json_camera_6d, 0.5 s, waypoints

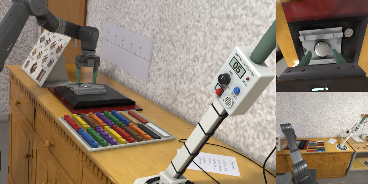R -251 -57 1822, -10 96 27, 86 -5 51, 72. Base. Camera 559, 10 -96 -27
{"arm": {"position": [-0.251, -0.057, 1.822], "rotation": [-0.502, -0.283, 0.817, 0.859, -0.053, 0.509], "gripper": 0.072}, "base": [0.000, 0.000, 0.000]}

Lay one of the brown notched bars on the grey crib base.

{"arm": {"position": [-0.224, -0.052, 1.694], "rotation": [-0.502, -0.281, 0.818, 0.859, -0.056, 0.508], "gripper": 0.027}, "base": [0.000, 0.000, 0.000]}
